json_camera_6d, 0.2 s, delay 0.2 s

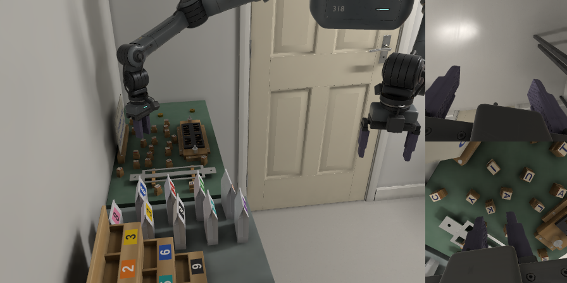R -255 -33 1398, 2 87 49, 52 -43 74, 29. L 418 27 930, 2 87 49, -98 -8 19, 94. Base. Camera 773, -2 -87 -48
{"right": {"position": [-0.255, -0.033, 1.398], "rotation": [-0.854, -0.235, 0.464, 0.519, -0.428, 0.740], "gripper": 0.029}, "left": {"position": [0.418, 0.027, 0.930], "rotation": [-0.199, 0.480, -0.854, -0.980, -0.077, 0.185], "gripper": 0.094}, "base": [0.000, 0.000, 0.000]}

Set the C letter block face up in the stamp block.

{"right": {"position": [-0.255, -0.032, 1.395], "rotation": [-0.854, -0.234, 0.464, 0.519, -0.426, 0.741], "gripper": 0.029}, "left": {"position": [0.418, 0.027, 0.926], "rotation": [-0.199, 0.479, -0.855, -0.980, -0.076, 0.185], "gripper": 0.094}, "base": [0.072, 0.025, -0.093]}
